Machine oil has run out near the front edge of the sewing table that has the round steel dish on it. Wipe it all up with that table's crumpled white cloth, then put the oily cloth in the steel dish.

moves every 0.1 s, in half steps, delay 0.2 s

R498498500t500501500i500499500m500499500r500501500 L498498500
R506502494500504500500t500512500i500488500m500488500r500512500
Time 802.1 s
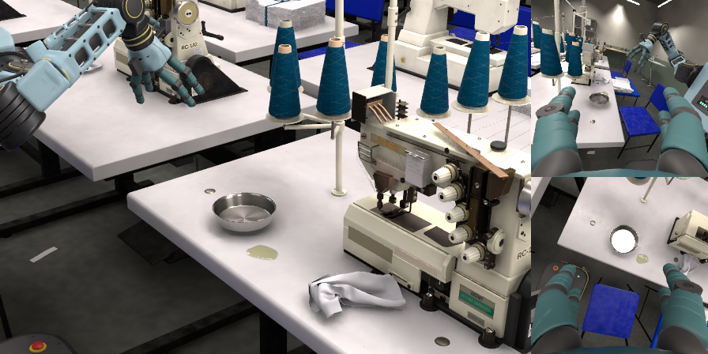C526 R449644645532590530585487449112t519434631i519566631m481566631r481434631e389628575 L414644767545508411414478455112t519566631i519434631m481434631r481566631e327676789

R519508485502510498500
R545520470504522496500t500511500i500489500m500489500r500511500 L496500500
R572530453506532494500t500509499i500490499m500490499r500510499
R591540440508542494500t500507500i500490501m500490501r500510501
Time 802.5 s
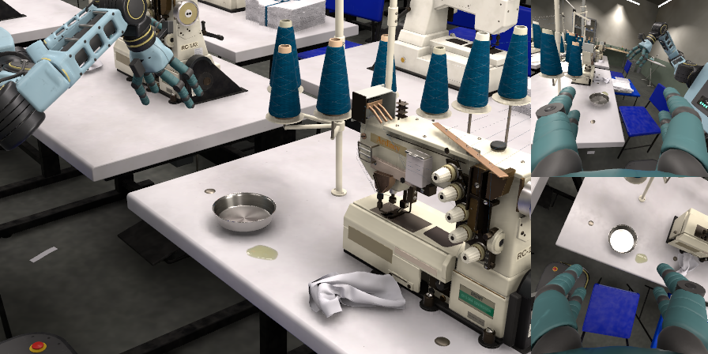C526 R452645644533590529583487445093t519446631i519555632m481555632r481445632e388628575 L414644768545508411414478455112t519566631i519434631m481434631r481566631e327676789

R603544431508548494500t500504500i500496500m500496500r500504500
R609546429508550492500t500506500i500491500m500491500r500509500
R611548427508552492500t500515500i500479499m500479499r500521499
R611548427508552490500t500505500i500494500m500494500r500506500
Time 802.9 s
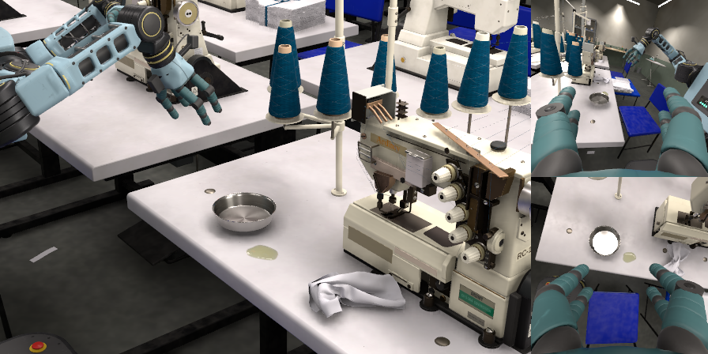C526 R467651634542588524568488428078t519453631i519547632m481547632r481453632e387627575 L413644768545508411414478454112t519566631i519434631m481434631r481566631e327676789

R611548427508552490500t500495499i500506499m500506499r500494499
R611548429508552490500t500490499e543506510
R613546429508552492500
R613546429508552492500
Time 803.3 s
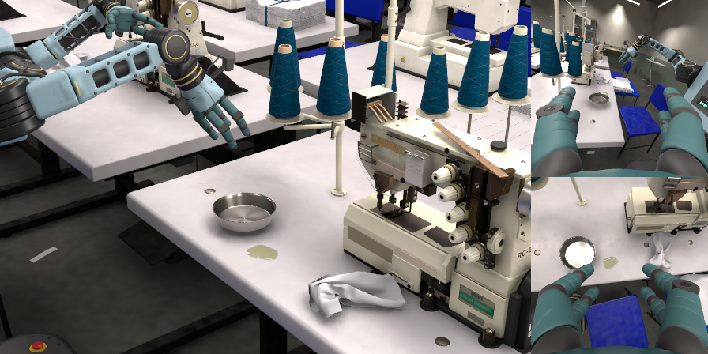C526 R485659623550585515545489412073t519454631i519544631m481544631r481456631e391626576 L413644768545508411414478454112t519566631i519434631m481434631r481566631e327676789

R613548429508552492500t500499501i500502500m500502500r500498500 L498498500
R611548429508552490500
R611548429508552490500
R613546429508552490500
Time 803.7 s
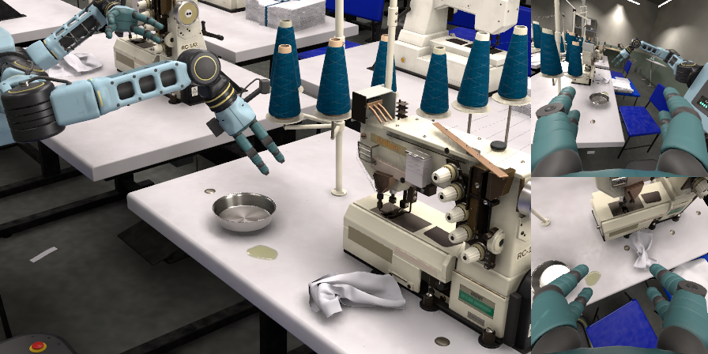C526 R500665613555583506523492403080t519452631i519548631m481548631r481452631e398627578 L414644768545508411414478454112t519566631i519434631m481434631r481566631e327676789

R613546429508552490500
R607544433508550490500
R599542439508546492500
R580534450506538494500
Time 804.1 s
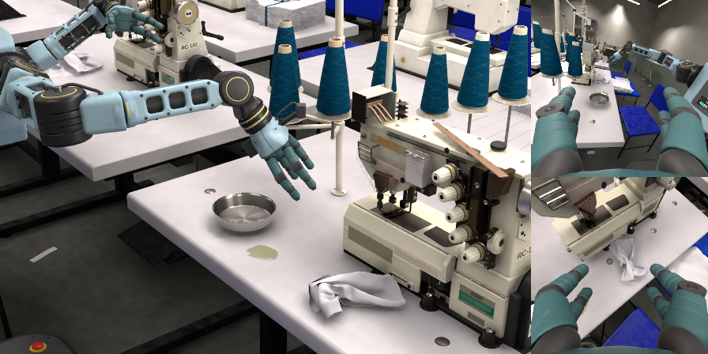C526 R520673600559580493493497400081t519452631i519548631m481548631r481452631e413633585 L414644768545508411414478454112t519566631i519434631m481434631r481566631e327676789

R558524463504530494500
R535516478
R516506489
hold
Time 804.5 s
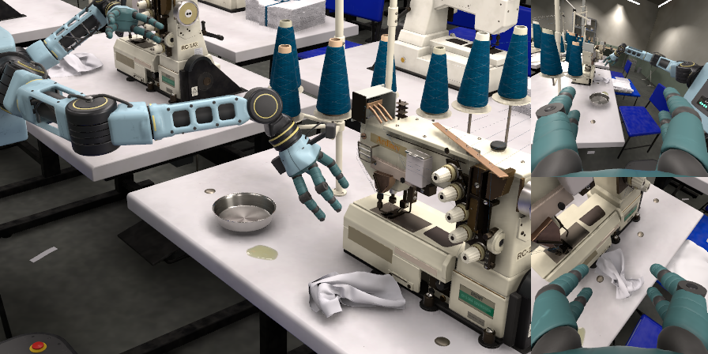C526 R531678593559579486477500403081t519452631i519548631m481548631r481452631e421638590 L414644768545508411414478454112t519566631i519434631m481434631r481566631e327676789

hold
R498498500500502500500
hold
hold
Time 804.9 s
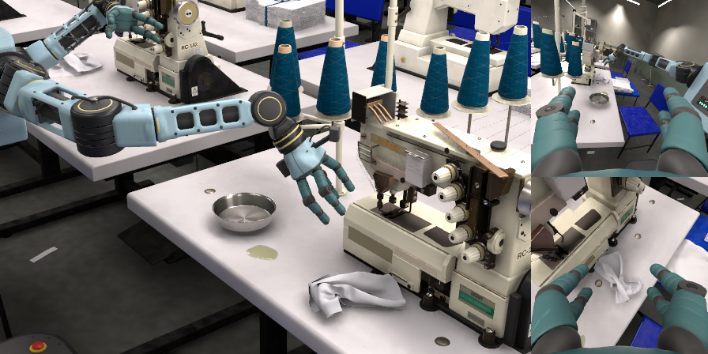C526 R532679592559579484474500403081t519452631i519548631m481548631r481452631e423640592 L414644768545508411414478455112t519566631i519434631m481434631r481566631e327676789

hold
R496502500 L496504500
R496514500e502516502 L496516500e502516500
R496532500e502534502 L496532500e502532500
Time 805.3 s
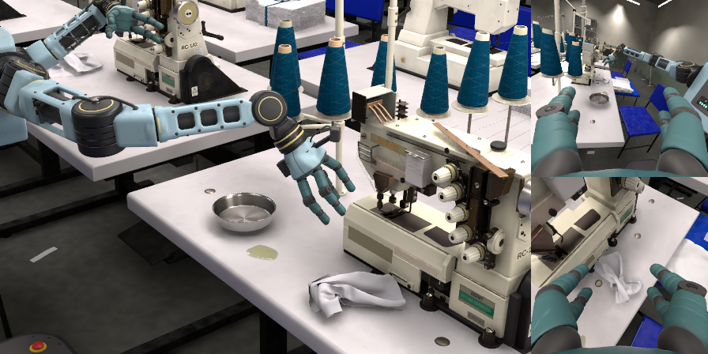C526 R532679592559579484473500404081t519452631i519548631m481548631r481452631e423640592 L414644768545508411414478455112t519566631i519434631m481434631r481566631e327676789

R498550500e502550502 L498552500e502550500
R498566500e502558502 L498566500e500560498
R498564500e502560502 L498568500e500562498
R496562500e500560500 L496566500e500562498
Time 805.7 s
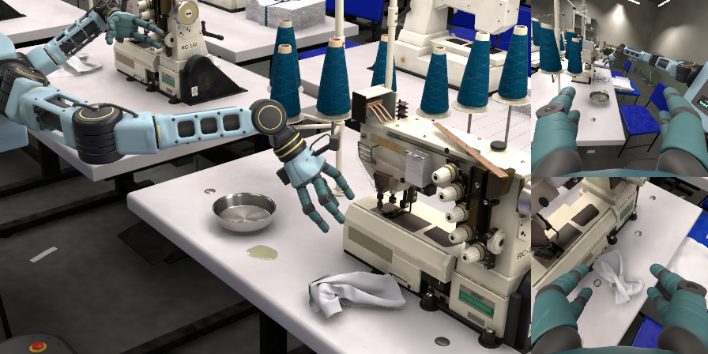C526 R532684592559579484473500404081t519452631i519548631m481548631r481452631e423643592 L414649768545508411414478455112t519566631i519434631m481434631r481566631e327680789

R496558500e500560500 L496560500e500560498
R496554500e502560502 L496556500e502558500
R496554500e502562502 L496556500e502558500
R498556500e502562502 L498556500e502558500
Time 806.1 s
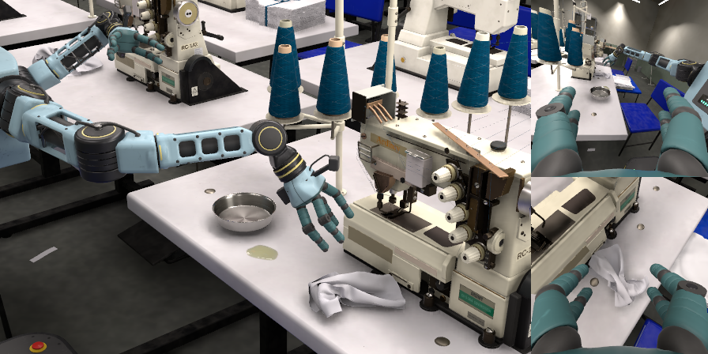C526 R532694592559579484473500404081t519452631i519548631m481548631r481452631e423652592 L414660768545508411414478455112t519566631i519434631m481434631r481566631e327690789

R498552500e502560502 L498552500e504556502
R498538500e502554502 L498538500e506546502
L496522500
L496508500
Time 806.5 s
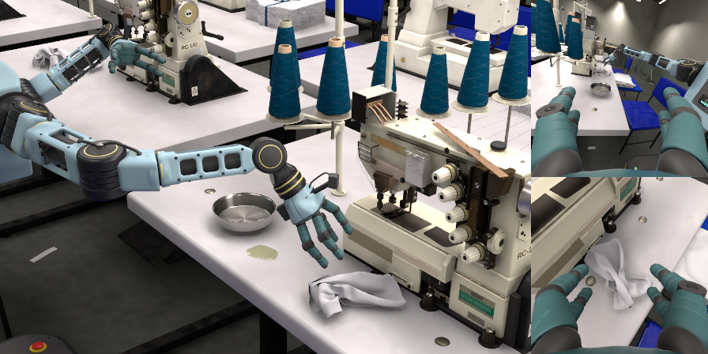C526 R532704592559579484473500404081t519452631i519548631m481548631r481452631e423664592 L414669767545508411414478455112t519566631i519434631m481434631r481566631e327701789

hold
hold
R500516502500500502500t500502500i500496500m500496500r500504500
R506538504502500506500t500504500i500495500m500495500r500505500
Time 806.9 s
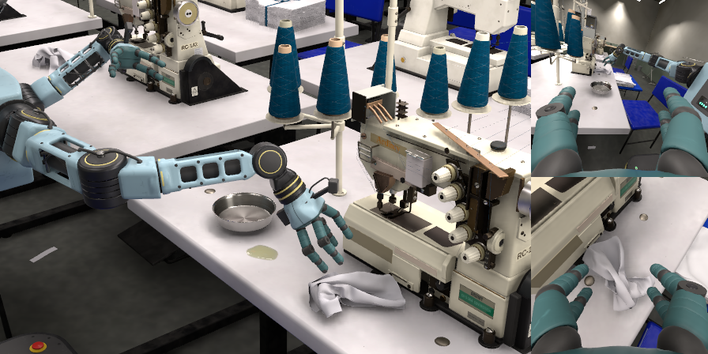C526 R532705592559579484473500404081t519452631i519548631m481548631r481452631e423666592 L414670767545508411414478455112t519566631i519434631m481434631r481566631e327702789

R512564505502498510500i500495500m500495500r500505500
R518582505503498512500t500504500i500495500m500495500r500505500
R520588501502498510500t500504500i500495500m500495500r500505500
R520584499502500508500t500504500i500495500m500495500r500505500
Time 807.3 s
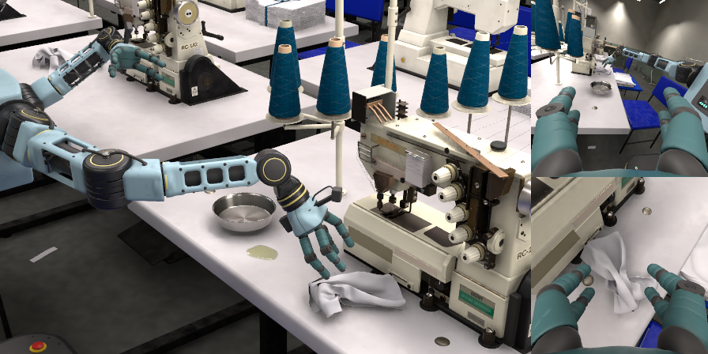C526 R534713593556582485474500403072t519455631i519544631m481544631r481456631e426668596 L414670767545508411414478454112t519566631i519434631m481434631r481566631e327702789

R516568499500500504500t500504500i500495500m500495500r500505500
R510548500t500504500i500495500m500495500r500505500
R504526500t500504500i500495500m500495500r500505500
R500512500t500504500i500495500m500495500r500505500
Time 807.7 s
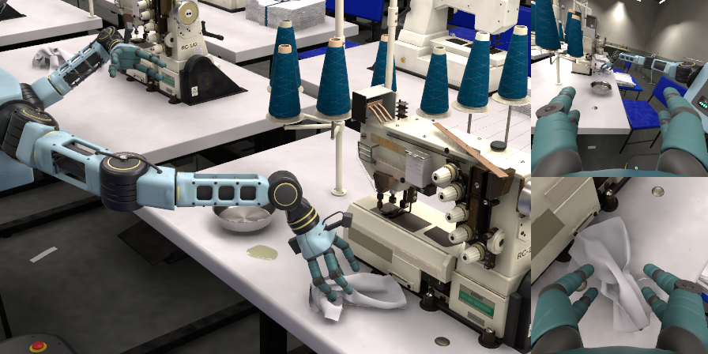C526 R537725592553584486474500403062t519460631i519538631m481538631r481462631e431673602 L414670767545508411414478454112t519566631i519434631m481434631r481566631e327702789

Rt500505500i500495500m500495500r500505500
Rt500505500i500495500m500495500r500505500
Rt500505500i500495500m500495500r500505500
Rt500505500i500495500m500495500r500505500
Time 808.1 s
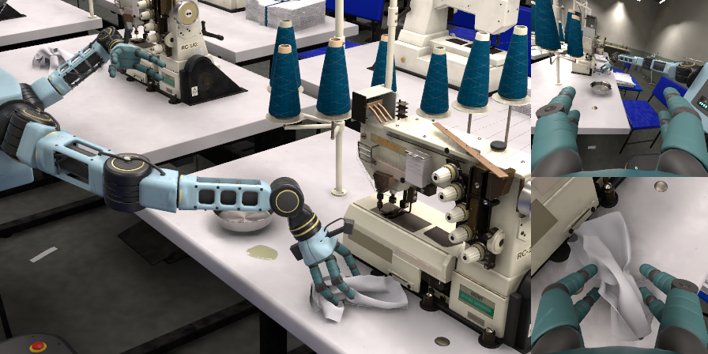C526 R537726592553584486474500403052t519465631i519533631m481533631r481467631e432673603 L414670767545508411414478455112t519566631i519434631m481434631r481566631e327702789

Rt500505500i500495500m500495500r500505500
Rt500506500i500495500m500495500r500505500
Rt500506500i500495500m500495500r500505500
Rt500506500i500495500m500495500r500505500
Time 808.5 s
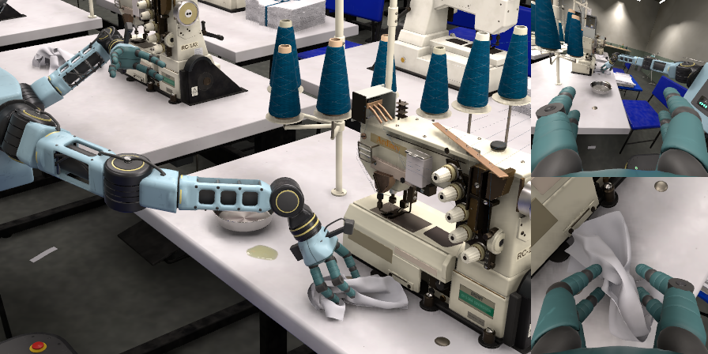C526 R537726592553584486474500403041t519471632i519528631m481528631r481472631e432673603 L414670767545508411414478455112t519566631i519434631m481434631r481566631e327702789

Rt500506500i500495500m500495500r500505500
Rt500506500i500495500m500495500r500505500
Rt500506500i500495500m500495500r500505500
Rt500506500i500495500m500495500r500505500
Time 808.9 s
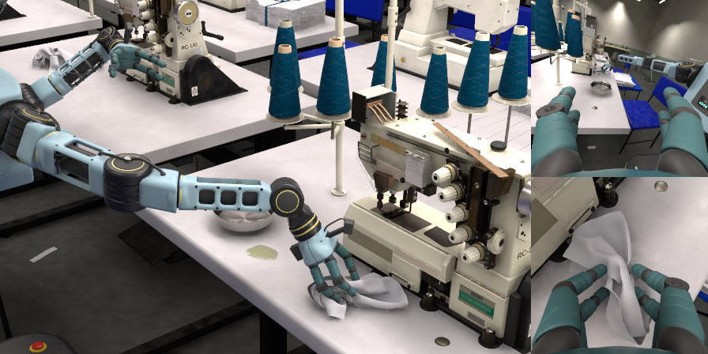C526 R537726592553584486474500403028t519478632i519522631m481523631r481478631e432673603 L414670767545508411414478455112t519566631i519434631m481434631r481566631e327702789

Rt500506500i500495500m500495500r500505500
Rt500506500i500495500m500495500r500505500
Rt500506500i500495500m500495500r500505500
Rt500506499i500495500m500495500r500505500
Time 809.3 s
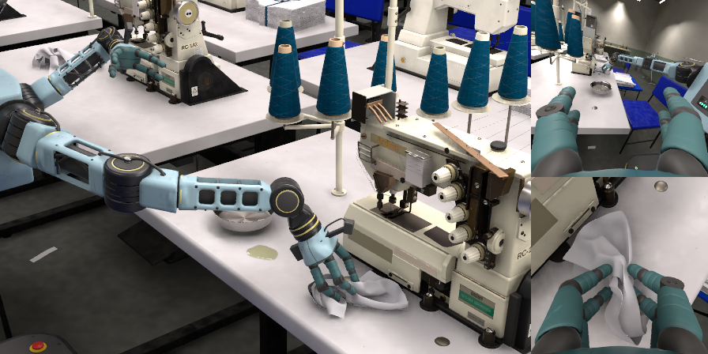C526 R537726592553584486474500403016t519485632i519517631m481518631r481483631e432673603 L414670767545508411414478455112t519566631i519434631m481434631r481566631e327702789

Rt500506499i500495500m500495500r500505500
Rt500506500i500495500m500495500r500505500
Rt500505500i500495500m500495500r500505500
Rt500505500i500495500m500494500r500505500
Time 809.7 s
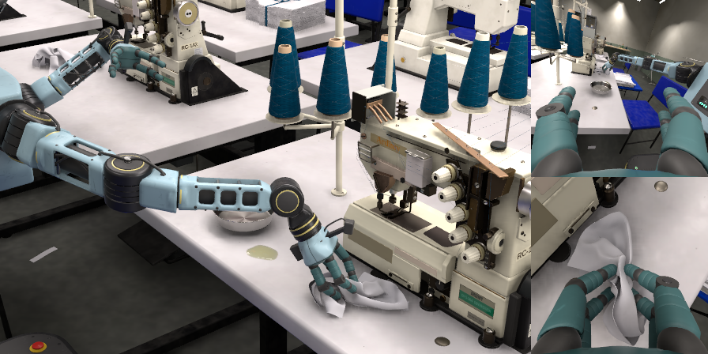C526 R537726592553584486474500403004t519492631i519512631m481513631r481488631e432673603 L414670767545508411414478455112t519566631i519434631m481434631r481566631e327702789

Rt500506500i500494500m500494500r500506500
Rt500506499i500493499m500493499r500506499
Rt500502499i500494499m500492499r500508499
Ri500496498m500493498r500508498
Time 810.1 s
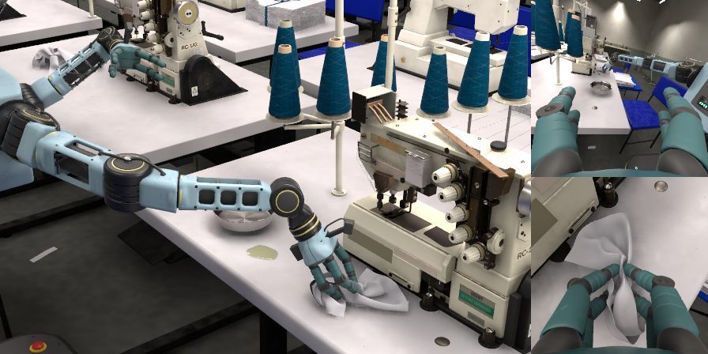C526 R537726592553584486474500403001t519494633i519511633m481511633r481490632e432673603 L414670767545508411414478455112t519566631i519434631m481434631r481566631e327702789

R496496500t500509496i500488495m500489495r500510495
R494496500t500518491i500476487m500476487r500523487
Rt500526485i500465477m500465476r500534477
Rt500528483i500462473m500462473r500536474
